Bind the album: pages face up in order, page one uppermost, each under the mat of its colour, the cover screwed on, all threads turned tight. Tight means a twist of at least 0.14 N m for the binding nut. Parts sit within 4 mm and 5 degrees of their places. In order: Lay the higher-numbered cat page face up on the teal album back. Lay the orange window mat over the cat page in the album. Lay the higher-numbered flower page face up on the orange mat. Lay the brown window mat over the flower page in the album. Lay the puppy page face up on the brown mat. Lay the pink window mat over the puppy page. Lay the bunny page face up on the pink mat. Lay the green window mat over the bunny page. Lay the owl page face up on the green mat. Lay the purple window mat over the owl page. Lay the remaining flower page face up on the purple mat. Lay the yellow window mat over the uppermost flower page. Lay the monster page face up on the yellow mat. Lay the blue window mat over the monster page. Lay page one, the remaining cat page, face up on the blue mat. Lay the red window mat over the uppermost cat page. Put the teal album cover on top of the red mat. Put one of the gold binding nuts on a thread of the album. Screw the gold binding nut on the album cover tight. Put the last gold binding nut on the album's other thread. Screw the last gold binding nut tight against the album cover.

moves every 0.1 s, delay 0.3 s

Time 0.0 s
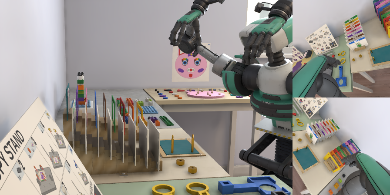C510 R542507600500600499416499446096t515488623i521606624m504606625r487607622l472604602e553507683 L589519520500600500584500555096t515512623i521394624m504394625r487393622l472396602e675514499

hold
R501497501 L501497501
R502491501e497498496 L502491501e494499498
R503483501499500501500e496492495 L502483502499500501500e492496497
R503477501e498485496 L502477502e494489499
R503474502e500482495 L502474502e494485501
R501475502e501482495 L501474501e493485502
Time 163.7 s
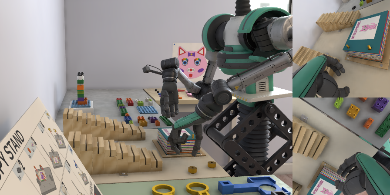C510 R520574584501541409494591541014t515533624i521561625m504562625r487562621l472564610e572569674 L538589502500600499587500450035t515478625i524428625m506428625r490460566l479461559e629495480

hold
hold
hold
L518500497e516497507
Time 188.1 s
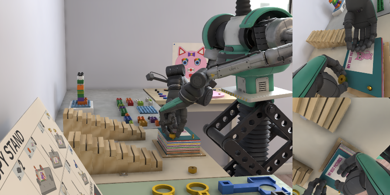C510 R524576552502535406494594535014t515532624i521561625m504562626r487562621l472564610e565568655 L526582527500600499569499428016t517467623i524438625m507435625r490460559l479460553e611502477

L499499500500551500500
Rm500507502 L499498500500553500500
Rm500508502 L499499500500553499500t500475490i498510496r499499499l500499499e452505511
L499499501499553499500
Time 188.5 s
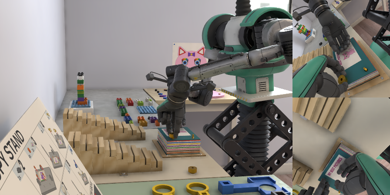C510 R524576552502535406494593535014t515532624i521561625m504561624r487562621l472564610e565569655 L526582526499600499507499400015t517467623i524439625m507435625r490459557l479459552e597504477

L499499501499553500500
L499499501499553500500e461501517
L499499501499552499500m499512495r500499500
L499498501498552499500
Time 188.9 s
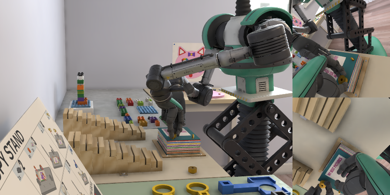C510 R524576552502535406494593535014t515532624i521561625m504561625r487562621l472564610e565568655 L525582526499600500435499424016t517468623i524439624m507436624r490458556l478458551e579507483

L500499501498553500500e475497515
Rm500507502 L500499501499553500500
L500499501499553500500
L501499501498539500500t499487496i499505499m500506498e491494506
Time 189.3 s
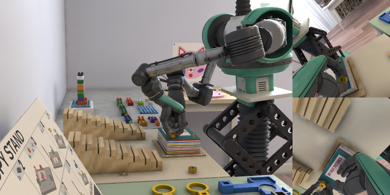C510 R524576552502535406494593535014t515532624i521561625m504561625r487562621l472564610e565568655 L525582526499600500400499491016t517468623i524439624m506436625r490457556l478458551e566506489

L501499501498516500500t500501500i500501500m500501500
L501500500499490500500i500499500m500499500
Rm499507501 L501500499500467500500t499501500i500499500m500498500
L501500499500453500500t499501500i500498500m500498500
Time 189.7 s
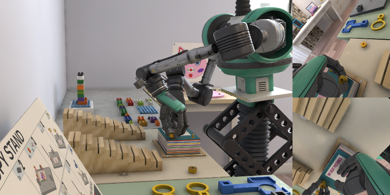C510 R524576552502535406494594535014t515532624i521561625m504562626r487562621l472564610e565569655 L525581527500600500410500543017t518469624i524438625m506435625r490457556l478458551e562505492

Rm499506501 L501500499500449500500t500501500i500498500m500497500e518502488
L500500499500448501500t500504500i500494500m500497500r500501504l500501503
L500500499500448501500t500504500i500495500
L501501499501448501500r500503504l501502506e532499483
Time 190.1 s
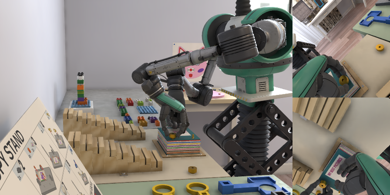C510 R524576552502535406494594535014t515532624i521561625m504562626r487562621l472564610e565568655 L525581527500600499401500485024t516473624i524436625m506433625r490457556l478458551e566506489

Rm500506500 L501501499501449501500t499501500m500499500r500501505l500501503
L501500499501449500500r500501505l500500503
L501500500501448500500r500500504l500500502
Rm500507501 L501501500500448501500
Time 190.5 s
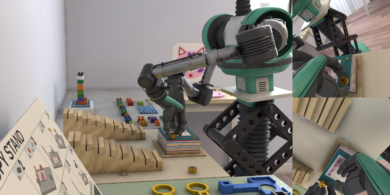C510 R524576552502535406494594535014t515532624i521561625m504562625r487562621l472564610e565568655 L525581527500600499439499421031t516476624i524431625m506431625r490460561l478460556e579506482

L501501500500448501500
Rm500508502 L501501500500449501500r500500501l501500501
L500500500500451501500
L500501500500455501500t500496500i500503500m500504500l501501501
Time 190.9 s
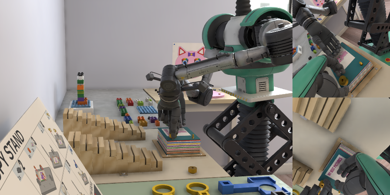C510 R525576552502535406494594535014t515532624i521561625m504561624r487562621l472564610e565568655 L526582527500600499511499401031t515476624i524431625m506430625r490460565l478460558e598505477

L500501501500460501500t500490500i500508500m500510500
L500500501500464501500t500497500i499500501m500501500
L500499501501471501500t501491497i499503499m500503498r500500498l500500499
L500500500501484501500t502481493i498507497m499508495r500500497l500500497
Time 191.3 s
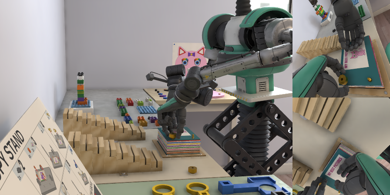C510 R525576552502535406494594535014t515532624i521561625m504561625r487562621l472564610e565568655 L526582527500600499570499429024t515472624i524434625m507434625r490460566l479461559e611502477

Lt503475490i499511496m499512495r500500497
Lt501485495i499506498m499508497r500500497l501499497
Rm500508502 Lt501485495i499507498m500510497r500500497
L499499500500505500500r500500497l501499498
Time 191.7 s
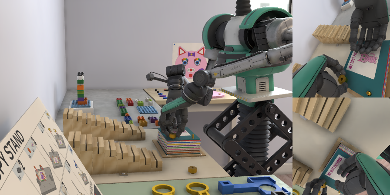C510 R525576552502535406494594535014t515532624i521561625m504561625r487562621l472564610e565568655 L526582527500600500587500450017t515467623i523436624m506434624r490460564l479461557e614502477

L499500500500518499500t501483495r500500497l500500498
L499500500500529499500
Rm499507501 L499500500500535500500t501482494i499508498m499511496r500499497l500500498
Rm499507500 L499500500500542500500t501480493i499509498l500499498
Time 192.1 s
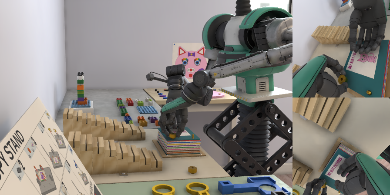C510 R525576552502535406494594535014t515532624i521561625m504562626r487562621l472564610e565568655 L526582527500600499580500441017t516467623i523436624m506435625r490460560l479460554e613502477

L499499500500548500500t501481493i499508498e467503500
L499499500500551500500t501478491i499510497m500512495r500499499l500499499
Rm500507501 L499499500500553500500t501475490i499511497m500513495l500499499
L499500500500553499500t501474489i498512496r499499499
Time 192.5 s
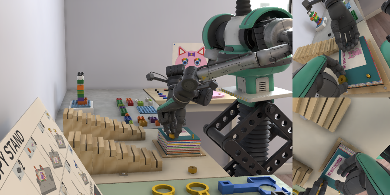C510 R524576552502535406494594535014t515532624i521561625m504561625r487562621l472564610e565568655 L526582527500600499533499406016t516468623i523437624m505436625r490459557l479459552e603504477

L499500501499553499500i498511496m500513494r499499499e454504512
Rm500508502 L499499501499553500500r500499499
L499499501499553499500
L499500501499553499500e463500518
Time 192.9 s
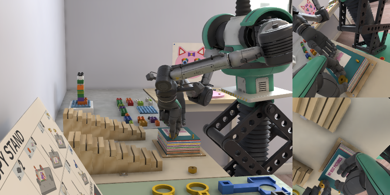C510 R525576552502535406494593535014t515532624i521561625m504561625r487562621l472564610e565569655 L525582526499600500458500409016t516468624i523438624m506436625r490458556l478458551e585506480

L500500501498553500500
L500499501498552500500
L500499501498552499500t500473489m500512495r499499500e477496514
L500500501498553499500
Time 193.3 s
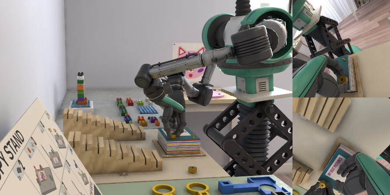C510 R524576552502535406494593535014t515532624i521561625m504562625r487562621l472564610e565568655 L525582526499600500406499465016t516468624i523438624m506436624r490458556l478458551e570507487

L500500501499548499500t499480493i499507498m500509497
L501499501499526500500t500494498i500502499m499503499r501500500
L501500500499500500500t500501500i500499500m499500500r501501500
Rm499507501 L501500500499475500500t500501500m500499500e504501497
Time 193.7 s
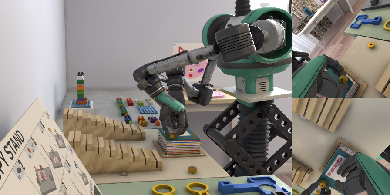C510 R524576552502535406494594535014t515532624i521561625m504562625r487562621l472564610e565569655 L524582527500600500408500538016t516468624i523438624m507436625r490457556l478458551e562505492

L501500500500457500500t500501500i500498500m500498500
L500500499500450501500t500501500i500498500m500497500
Rm500507501 L501500498500449500500t500505500i500495500m500496500r500500502l500501501e520502487
L501500498500449500500t499505500i500495501r499500504l500502504
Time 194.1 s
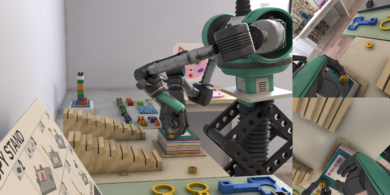C510 R524576552502535406494594535014t515532624i521561625m504562625r487562621l472564610e565569655 L525581527500600500401500511021t516471624i524436625m506435625r491458556l478458551e564506491

L500500499500449501500t499505500r499501503l500501503
L501501500501449501500t499501500i500499500m500499500r500502506l501501505e535498483
L501501499501448501500r500501505
L500500499501448501500r500500504l500500503
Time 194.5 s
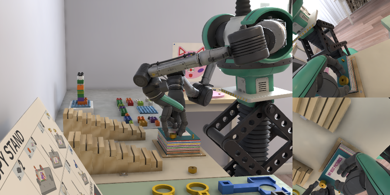C510 R524576552502535406494594535014t515532624i521561625m504562625r487562621l472564610e565569655 L525581527500600499420499439031t516477624i524430625m506431625r490458559l478460554e574507485

L500500500501449500500r500500502l500500502
L501501500500449500500r500500502l500500502
L501501500500449501500
L501500501500451501500
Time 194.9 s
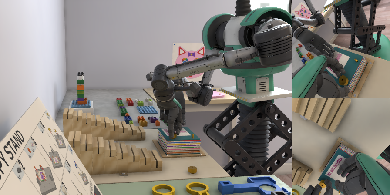C510 R525576552502535406494594535014t515532624i521561625m504562625r487562621l472564610e565569655 L525582527500600499485500401031t515476624i524430625m506430625r490459565l478460558e591506479

L501500501500453501500t500498500m500502500l501501501
L500501501500458501500t500493500i500506500m500507500
L499500501500463501500t500495500m500505500
L500500500500467501500t500494499i500502500m500502499r500500499l500500499
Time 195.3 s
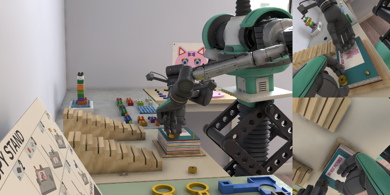C510 R525576552502535406494594535014t515532624i521561625m504562625r487562621l472564610e565569655 L526582527501600499555499416031t515476624i524430625m506431625r490460566l478461559e608503477

L500500500501478501500t501486496i499504499m500505497r500500497l500500498
Lt503476491i498509497m500511495l501500497
Lt503476490i498511496m499512495r500500497
Lt503474490i498513496m499515495r500500497l501499497
